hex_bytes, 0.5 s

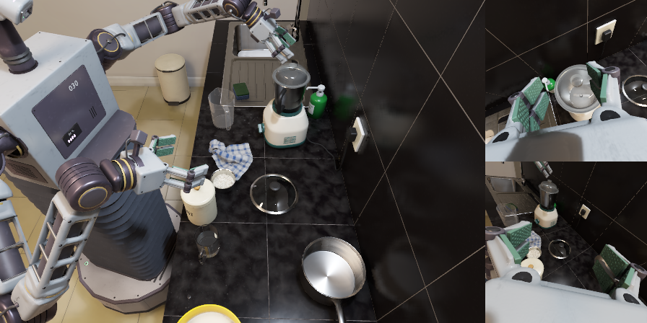R -129 533 453, 67 42 61, 67 0 -74, 112. L 152 562 973, 74 66 -13, -18 1 -98, 78. Camera 959, 0 77 64, 100 1 0

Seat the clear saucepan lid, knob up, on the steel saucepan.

6F6870AFC8557917D800277C6225B18057EC7FA383
